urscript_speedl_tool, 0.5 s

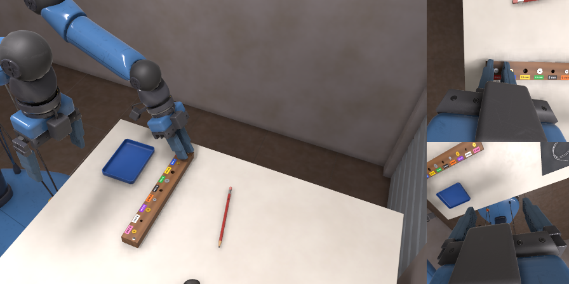R -262 595 536, 0 100 0, -55 0 -84, 94. L -30 791 747, 43 87 -25, -51 0 -86, 19. Camera 832, 4 71 70, 100 -6 0

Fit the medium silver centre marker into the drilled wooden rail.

speedl(in_tool([0.000, -0.001, 0.000, 0.00, 0.00, 0.00]), a=5) # right
rq_move(0) # right
speedl(in_tool([0.048, -0.001, -0.114, 0.00, 0.00, 0.00]), a=5) # left
rq_move(16) # left
